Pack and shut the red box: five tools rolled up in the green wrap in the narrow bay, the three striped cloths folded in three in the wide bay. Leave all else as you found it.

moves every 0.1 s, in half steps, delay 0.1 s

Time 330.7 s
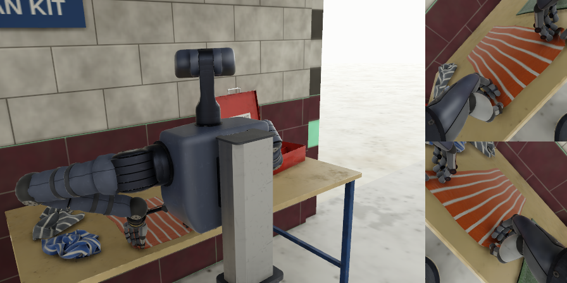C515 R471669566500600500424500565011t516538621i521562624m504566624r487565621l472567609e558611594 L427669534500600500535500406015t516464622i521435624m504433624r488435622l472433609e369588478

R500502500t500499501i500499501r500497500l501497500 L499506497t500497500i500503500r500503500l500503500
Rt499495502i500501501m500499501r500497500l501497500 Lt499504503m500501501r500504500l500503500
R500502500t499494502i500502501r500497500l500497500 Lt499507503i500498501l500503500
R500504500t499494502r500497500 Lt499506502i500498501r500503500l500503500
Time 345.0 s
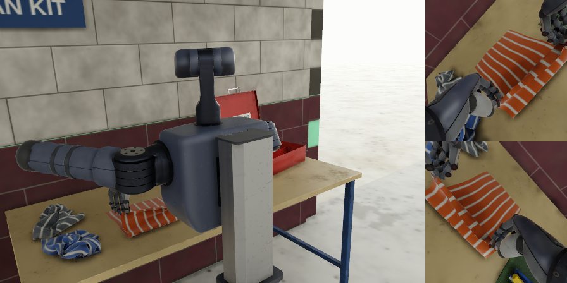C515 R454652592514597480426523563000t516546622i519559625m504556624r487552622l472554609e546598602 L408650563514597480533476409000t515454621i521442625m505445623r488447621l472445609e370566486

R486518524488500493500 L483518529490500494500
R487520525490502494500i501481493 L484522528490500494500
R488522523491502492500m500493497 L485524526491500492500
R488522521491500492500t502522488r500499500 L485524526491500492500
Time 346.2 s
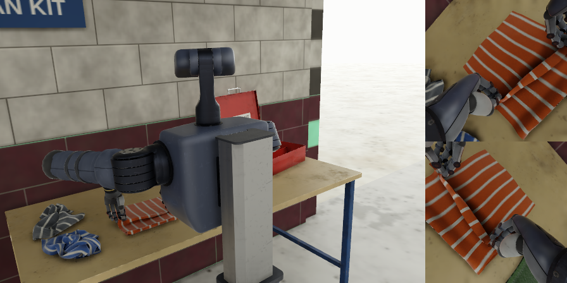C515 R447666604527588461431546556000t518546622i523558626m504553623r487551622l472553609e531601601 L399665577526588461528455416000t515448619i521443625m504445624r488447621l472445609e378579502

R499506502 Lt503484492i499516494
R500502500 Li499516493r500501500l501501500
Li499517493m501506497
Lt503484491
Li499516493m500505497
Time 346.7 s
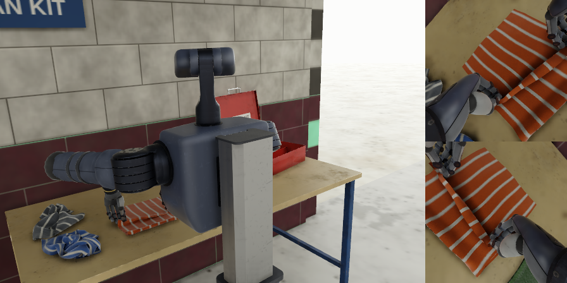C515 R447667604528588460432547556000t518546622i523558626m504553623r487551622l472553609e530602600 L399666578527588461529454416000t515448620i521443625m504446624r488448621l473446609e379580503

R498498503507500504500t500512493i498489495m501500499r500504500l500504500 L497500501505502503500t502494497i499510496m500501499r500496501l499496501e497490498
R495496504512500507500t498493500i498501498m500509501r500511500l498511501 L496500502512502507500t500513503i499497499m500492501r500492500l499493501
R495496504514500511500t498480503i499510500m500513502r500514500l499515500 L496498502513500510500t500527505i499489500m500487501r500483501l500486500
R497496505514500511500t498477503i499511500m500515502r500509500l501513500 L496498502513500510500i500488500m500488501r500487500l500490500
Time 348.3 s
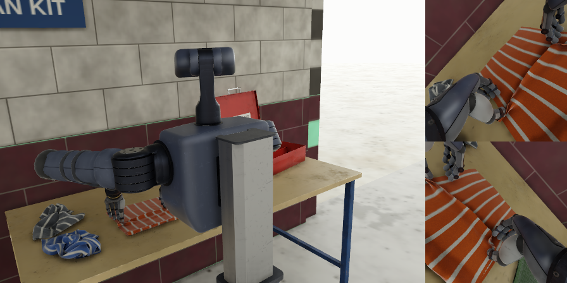C515 R443666609506600492425510565030t515524624i521570625m504569625r487570622l472571610e539604600 L396666582506599492534490407030t515476624i521431626m504431626r488430622l472428609e375577497

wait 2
R494498506502500501500t500498500i500502500m500502500r500502500l500502500 L494500506502500501500t500502500i500498500m500498500r500498500l500498500
R488498516504500505500 L489500514505500503500
R482500526508500507500 L484500523508500507500
R481500533509500505500t500498500i500501500m500502500r500501500l500502500e489496503 L482500526508500507500t500502500i500499500m500498500r500498500l500499500
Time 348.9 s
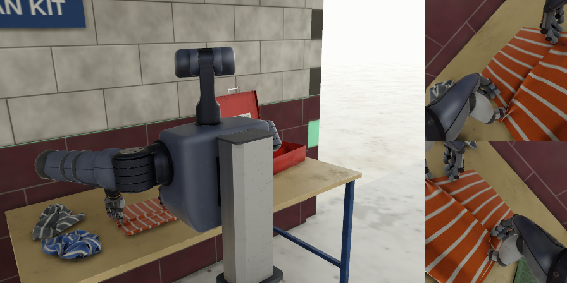C515 R442666611504600494424508565033t515523624i521571625m504571625r487572622l472573610e539604600 L395666583505600493534492406033t515477624i521429626m504429626r488429622l472426609e375577498

R480498534509500505500t500499500 L481498528509500505500
R480496534509500505500 L479496527509500505500e505502508
R479494532507500504500 L481492528509500505500e508498514
R479490532506500506500 L483490529507500504500
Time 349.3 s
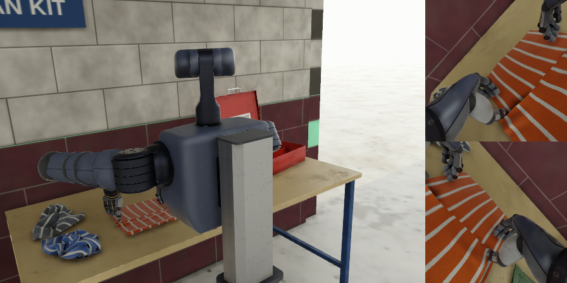C515 R437666618501600500424501565036t515522624i521572625m504573625r487572622l472575610e536604600 L391666590501600499535499406036t515478624i521428626m504427626r488427622l472426609e376579499

R481490533506500506500 L483490529505500503500
R480492534505500503500 L484490528505500503500
R478490533505500503500 L483492529506500506500
R478490533505500503500 L481496528
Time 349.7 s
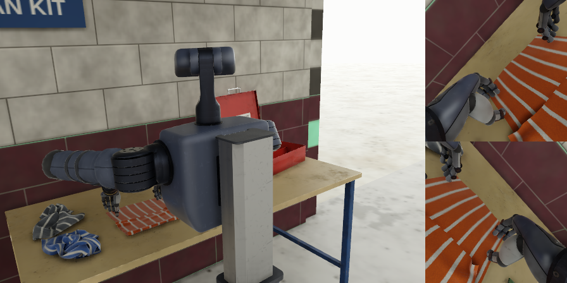C515 R433664626498600504424496565036t515522624i521572625m504573625r487572622l472575610e532603600 L387664596498600504534504406036t515479624i521428626m504427626r488427622l472426609e378579502

R479498532505500503500 L483502529503500502500
R479504532 L483506529
R483510529 L483510525
R483510525 L487508522
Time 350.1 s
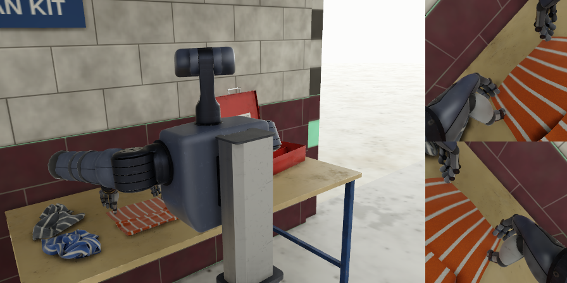C515 R428664633496600507424492565036t515522624i521572625m504573625r487572622l472575610e527603599 L383664603496600506534507406036t515479624i521428626m504427626r488427622l472426609e381581506

R487508518 L491506515
R492504514 L494504510
L495502504
L499500502
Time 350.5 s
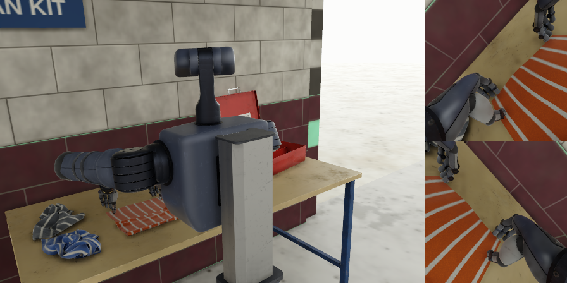C515 R425666638496600507424492565036t515522624i521572625m504573625r487573622l472575610e522603598 L380666607496600506534507406036t515479624i521428626m504427626r488427622l472426609e384582509

hold
R500500500
hold
R501506498 L500504500
R501512498 L503512499
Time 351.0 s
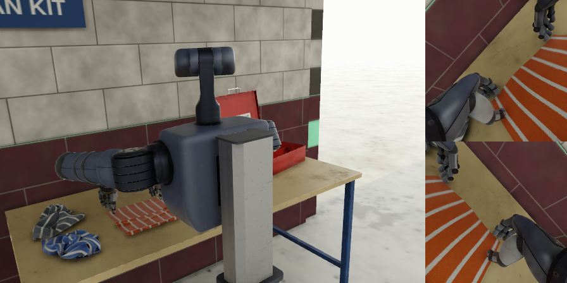C515 R425666638496600507424492565036t515522624i521572625m504573625r487573622l472575610e522603598 L380666607496600506534507406036t515479624i521428626m504427626r488427622l472426609e384583510

R499514497 L504514500
R499514497 L503512499
L501508498e502496504
R501502498 Le501496505
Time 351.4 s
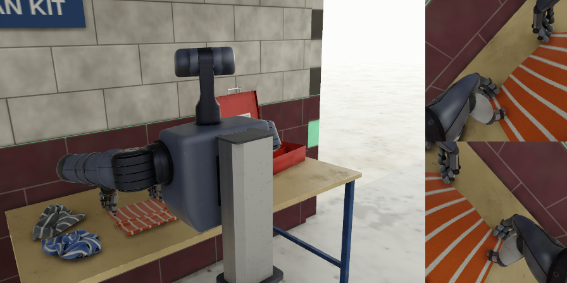C515 R425669637496600507424492565036t515522624i521572625m504573625r487572622l472575610e521604598 L381669607496600506534507406036t515478624i521428626m504427626r488427622l472426609e385584510

hold
hold
hold
R500504500 L500504500
L500508500t500501500
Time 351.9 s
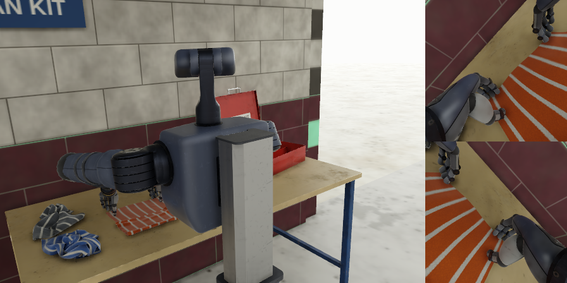C515 R425669637496600507424492565036t515522624i521572625m504573625r487573622l472575610e521605598 L381669607496600506534507406036t515478624i521428626m504427626r488427622l472426609e385584510

R502506501 L500510500
R499508502t501499501
hold
Rr500498500l500497500 L499512502i500501500m500501500r500503500l500502500
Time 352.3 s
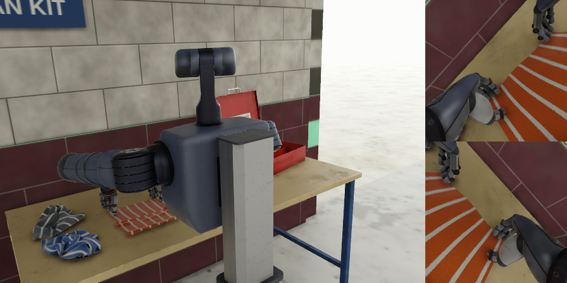C515 R425669637496600507424492565035t515522624i521572625m504573625r487573622l472575610e521605597 L381669607496600507534508406035t515478624i521428626m504427626r488427622l472426609e385584511

Rt501505499i500498500m500498500r500494500l500494500 Lt501496500i500504499m500502499r500507500l500506500
R499510502t500503500i500497500m500497500r500497500l500498499 Lt501491499i500506499m500503499l500506500
R499510502t500505499i500498500m500499500r500497500l500497499 Lt502482496i500509498m500505498
Rt501512497i500495499m500497499r500498500l500498500 Lt502477493i499511497m500507498r500503500l500502500
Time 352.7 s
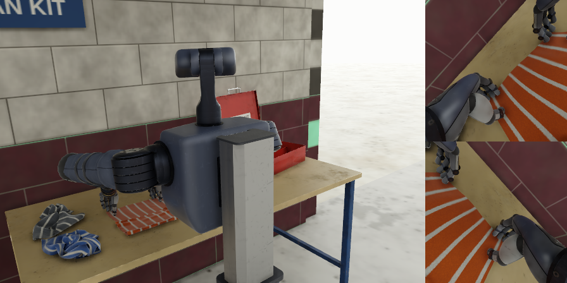C515 R425669637496600507424492565030t515525624i521570625m504570625r487568622l472571609e521605597 L381669607496600506534507406027t515473623i521433625m504430625r488433622l472431609e385584511

Rt501502500i500499500m500499500r500497500l500497500 L499510502t502485496m500506499r500503500l500503500
Rt501505499i500496499m500497499l500497500 L499506502t500497500i500503500r500504500l500504500
Rt500495502i500501501m500500501r500498500 L500506500t498517506i501492503m500498502r500498500l500498500
Rt500503500i500497500m500498500 L500508500i501489504m500496503
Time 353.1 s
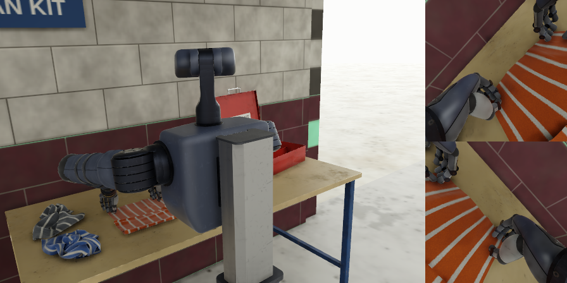C515 R425669637496600507424492565019t516533622i521566624m504568625r487565622l472567609e521605597 L381670607496600507534508406003t516457620i521442623m504437623r488437622l472435609e385585511

R499506502t499494502i500500501r500502500l500502500 Lt499515504i501489503
R499508502t500500501i500498500r500498500l500498500 L499514497t499510503i500496501r500502500l500502500
Rt500496501m500497500r500499500l501500500 Lt499511503i500500501m500501500r500502500l500502500
Rt500501500i500497499m500499500r500496500l501496500 L499514497t499512503i500502500m500502500
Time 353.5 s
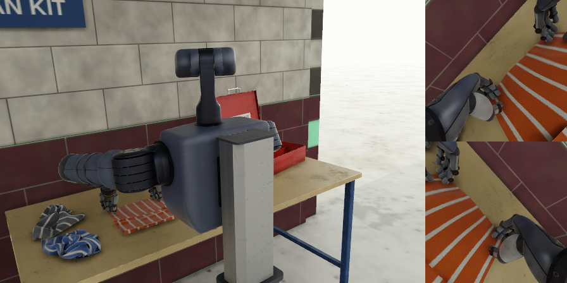C515 R425669637495600507424492565018t515533623i521565625m504567625r487564622l472566609e521605597 L381670607496600507534508406015t515463622i521433626m504434625r488435622l472433609e385585511

Rt501507498i500494498m500498499r500497500 Lt499513504
R499510502t500498501i501500500m501500500l500497500 Lt500508503i500503500m500503500r500502500l501502500
Rt500503500i500498500m500498500 Lt500501501i500505499m500501500r500506500l501506500
Rt499495502i500503501m500501501 L499516497t501494498i499509498m500503499r500507500l500507500
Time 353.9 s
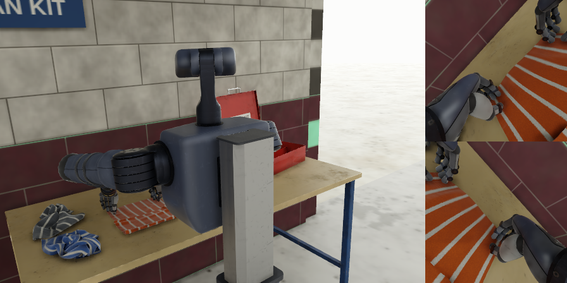C515 R425669637495600507424492565012t516537622i521562624m504565625r487561622l473563609e521605597 L381669607496600507534508406014t515465623i521436626m504437625r488437622l472435609e385585511

R499508502t500503499i500497499m500498499r500499500 L499514497t500505502i500501500m500501500r500499499l500499500
Rt500496502i500499501m500498500r500499500 Lt500507502i500499500r500499499l500499500
Rt500498501i500500501m500499500r500499500l500499500 Lt500502501i500501500m500501500r500503500l500503500
Rt501507498i500496499m500498500r500499500 Lt500495499i500506499m500503499
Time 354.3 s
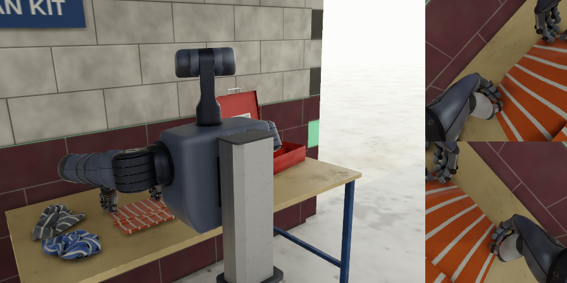C515 R425669637495600507424492565009t515538622i521561625m504563625r487560622l473563609e521605597 L381669607496600507534508406008t516462623i521440625m504438625r487439621l472437610e385585511

Rt500496502i500499500m500501501l500499500 Lt501493498i500506498m500503499l500504500
R499508502t500501500i500497499m500499500r500498500l500498500 Lt501496499m500503499r500502500l500502500
R499508502t500505498i500495498m500498499r500497500l500497500 Lt500501500i500501500r500502500l500502500
Rt501506498i500494498m500497499 L500510500t500504501i500499501m500500501
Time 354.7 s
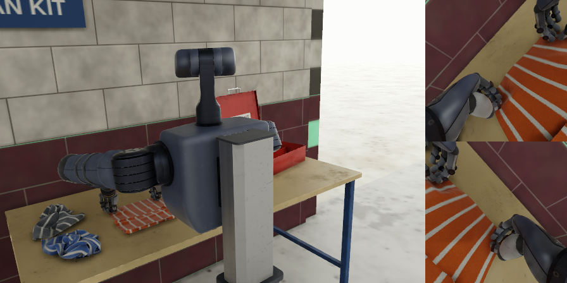C515 R425669637495600507424492565004t516541622i521559624m504562625r487559622l472561609e521605597 L381670607496600507534508406000t516457621i521446623m504441624r487444622l472442610e385585511

Rt500503499i500497499 L500512500t500505502i500498501
R500508500t500503499i500497500m500498500 Lt500503502i500498501
Rt501509496i499494498m500497499 Lt500498500i500501500m500501500
R499510502t502513495i499492498m500496499r500499500l500499500 Lt501494498i500504499m500502499r500501500l500501500
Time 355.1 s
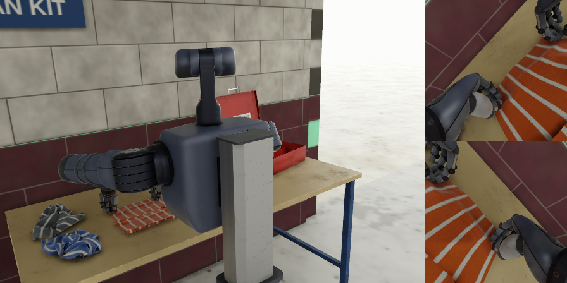C515 R425670637495600507424492565000t516545621i521555624m504559624r487557622l472559609e521605597 L381670607496600507534508406000t516458622i521445624m504442624r488445622l472443610e385585511

R499510502t503516492i499490496m500496498 Lt501489496i499507498m500504499
Rt503516492i499489496m500496499r500498500l500498500 Lt502487494i499508497m500504498r500501500l500501500
Rt504517492i500488495 Lt503481491i499512495m500505498r500501500l501501500
Rt504516492i500488495 Lt504481491m500505499r500501500
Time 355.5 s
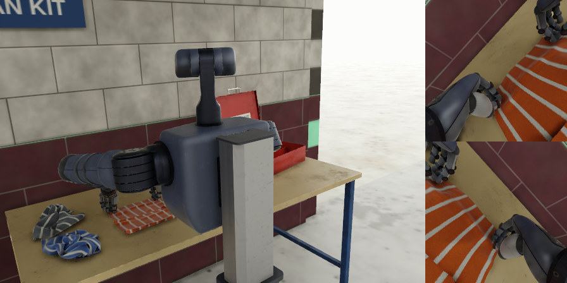C515 R425670637495600507424491565000t514548619i520555624m504555623r487555622l472557609e521606597 L381670607496600507534508406000t515454621i520446624m504445623r488447622l472445610e385585511

Rt504516492i499487495m500497499r500499500l500499500 Lt504482491i500513495m500504499r500501500l500501500
R499502502500500500500t500491505i499501502m500501503r500497500l500497500 L499502502500500500500t504482491m501504499r500502500l500502500
Rt501493505i500500502m500499503r500495500l500495500 Lt504482490i499514494m501504498
R498504503t501496504i500497501m500498502r500495500l500495500 Lt504482491r500502500l500502500
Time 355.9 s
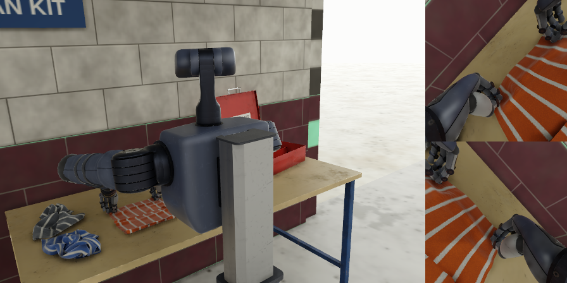C515 R425669637495600508424491565000t514545622i521555625m504555625r487553622l472555609e521606597 L381670607496600508534509406000t515451620i523447624m504447623r488448622l472446610e385585510

Rt501500502i500495500m500496500r500495500l500495500 Li497514494m500504498
Rt501502501i500493499m500495500
Rt501503500i500492498m500494499 L499504502i498515494
Rt501504499i500494498m500498499 Lt504483491m500505498
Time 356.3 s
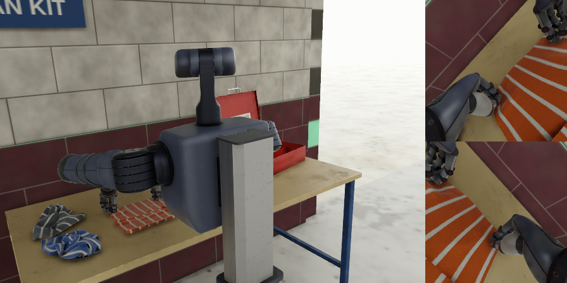C515 R424669638495600508424491565000t514545625i521554627m504551626r487547622l472549609e521605597 L381670607496600508534509406000t514450620i521446625m504447623r488450622l472448610e385585511

Rt502517494i498486495m501494497 Lt501506505i500503501m500501502r500503500l500503500
Rt504529487i497481492m501491495 Li499504501m500502502
R502500501497500498500t505533484i497479491m501489495 L500504500t501503503i499506499m500503501
R500488500491502495500i497480491 L497504501t501498501i500507498m500505500
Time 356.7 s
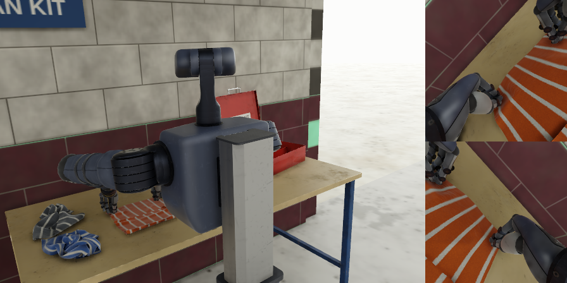C515 R425669637495600507424491565000t514547624i523550626m504550626r487547622l472549609e521605597 L381669607496600508534509406000t514455624i521447626m504448626r487452622l472450610e385585511

R497486501t504523490i497487495m500496497r499505501l499505501 L497502501t502493497i499509497m500503498
R497492498497500498500t502497499i499505500m499510501r499514502l497514502 L498498499t503480491i498515494m501506496
R497498498t502477501i499526501m500526500r500527501l499526501 L498496499t505467484i497522490m501510495
R496498500t501468501i498524500m500526500r500525500l501526500 L500492500t505469485
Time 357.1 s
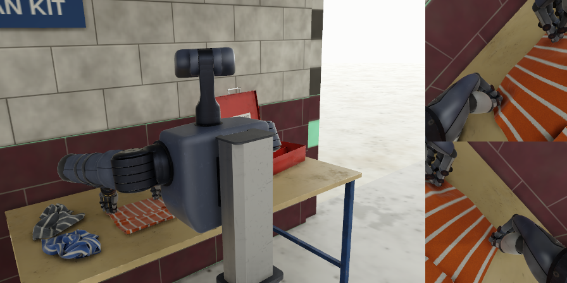C515 R424667637498600503425496566000t514546624i523554626m504556626r486557623l470559611e520604598 L381669607496600507534508406000t514453624i521448626m504450625r488453622l472451610e385584511

Rm500517499r501516499l502517499 L500492500m501511495
R497498501t500484499i499511499m500508499r501509498l502509498 L500492500
R496500500498500499500t500493499 L498492499
R496500500 L497492501497500501500t502506501i499501499m500500499r500496500l500496500
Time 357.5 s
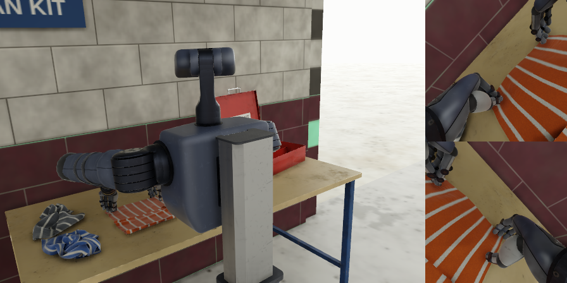C515 R424667637498600503425496565049t515515625i521578626m504579625r487579622l472581610e519604598 L381667607496600507534508406000t513451623i522449626m504450626r488453622l472451610e385584510

R497500501r500501500 L499492502
R497500501 L502492501500498500500r500497500
R497500501 L500494500t502495497i500506498m500502499
L498494499t501495498m500501499
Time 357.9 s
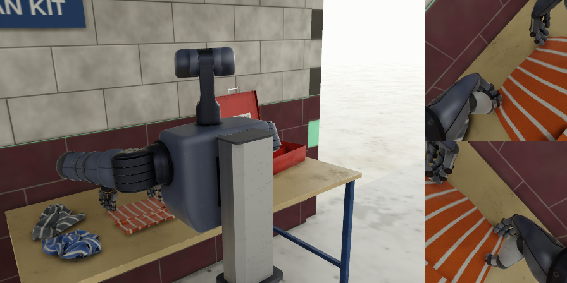C515 R423667637498600502425497566052t515513624i521581626m504580625r488581621l472583609e518603597 L380666608495600506535508407000t514455624i521447626m503450625r488449622l472447610e384582510

R498500499499500497500 Lt501499499i500503499
R498500499 L500498500
R498500499500500500500
R500500500
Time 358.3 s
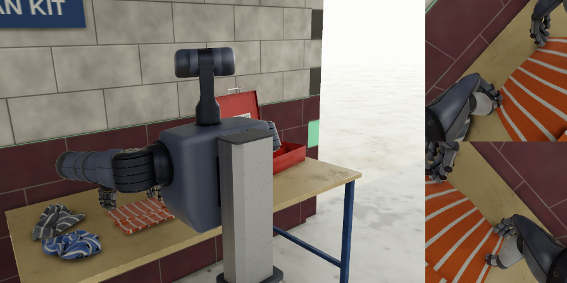C515 R422667637499600502424498566052t515513624i521581626m504580625r488581621l472583609e517603597 L380665608496600506535508407000t514455623i522448626m503450625r488449622l472447610e384582510

hold
hold
L501500498498500499500m500500501
R498500499 Lt500504500i500498500m500496501r500496501l499496500
R498500499498500499500 L500502500498500499500t500518502i501487502m500484502r499485501l498487501
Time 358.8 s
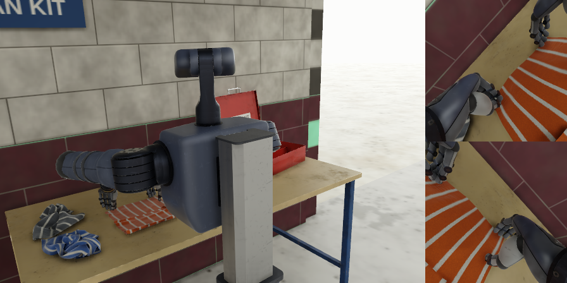C515 R422667637499600502425498566052t515513624i521581626m504580625r488581621l472583609e517603597 L380665607496600506535507407000t514455623i522448626m503450626r488449622l472447610e384582510

L501502498t500530501i502475501m499474501r500475501l499477501
L501502498498500499500t500527500i500479500m500475500r500475499l501480500
L501502498497500498500i499485498m501486498r501485499l501487499
L501502498t501506500i498492499m501494499l502492499
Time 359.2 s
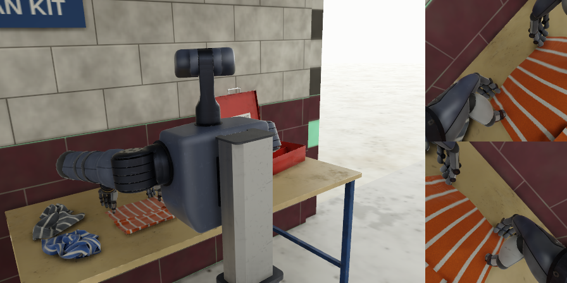C515 R422667637499600501424499566052t515513624i521581626m504580625r488581621l472583609e517603597 L380666607497600504535505407046t514484624i523424627m503423626r487422622l471423610e384582511

L501502498498500499500i499496499l501495499
L501504498498500499500
L501504498498500499500
L501502498498502499500i499501500
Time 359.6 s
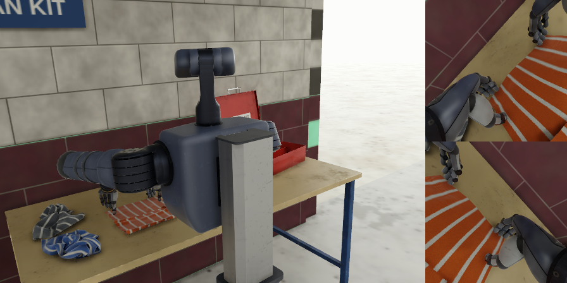C515 R422667637499600501424498566052t515513624i521581626m504580625r488581621l472583609e517603597 L381666607498600503535503406053t515487624i522419625m504420626r488419622l472417609e385582511

L500500500498502499500
L500500500498500499500
L502502501
R500502500 L502506501
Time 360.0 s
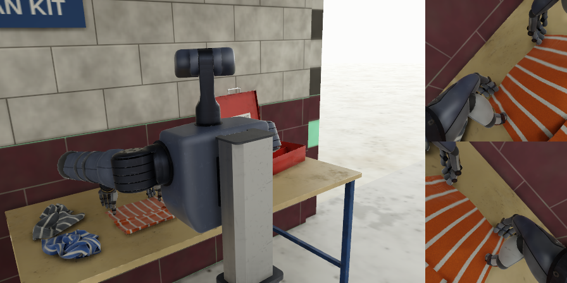C515 R422667637499600501424498566052t515513624i521581626m504580625r488581621l472583609e517603597 L381667607499600501535502406053t515487624i521420625m504420626r488419622l472417609e385582511

R499506502 L501508498
hold
L500502500
hold
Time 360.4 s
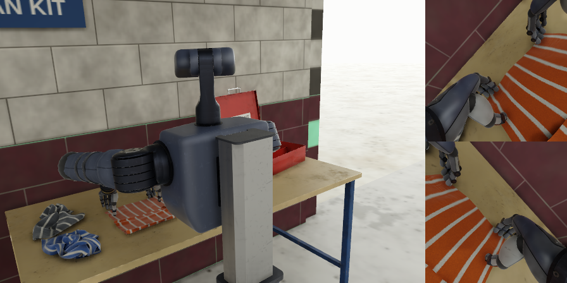C515 R422668637499600501424499566052t515513624i521581626m504580625r488581621l472583609e516603597 L381668607499600501535502406053t515487624i521420625m504420626r488419622l472417609e385583511

hold
hold
R500502500 L500502500
R500504500 L500506500
R500506500 L500508500
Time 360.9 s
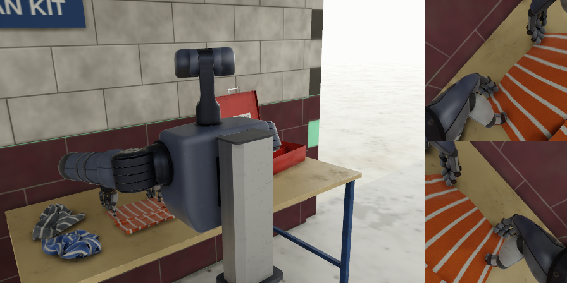C515 R422668638499600501425498566052t515513624i521581626m504580625r488581621l472583609e516603597 L381668607499600501535502406053t515487624i521420625m504420626r488419622l472417609e386583512

R500506500 L500508500
R500504500 L500508500
R500504500 L499510497t500499500
R500506500 L499512497t501499500
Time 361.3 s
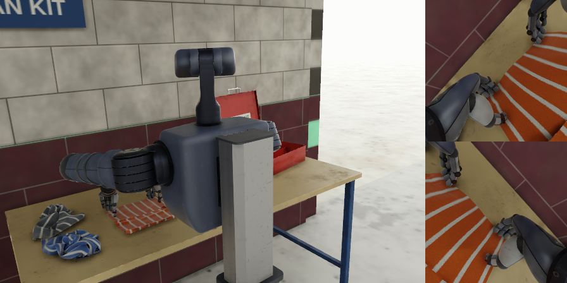C515 R422669638499600501425498566052t515513624i521581626m504580625r488581621l472583609e516604596 L381669607498600502535502406053t514488624i521420625m504420626r488419622l472417609e386584512

R500508500 L498512499t501499500
hold
R500510500 L498514499
hold
Lt502498501
R499510502t500499501
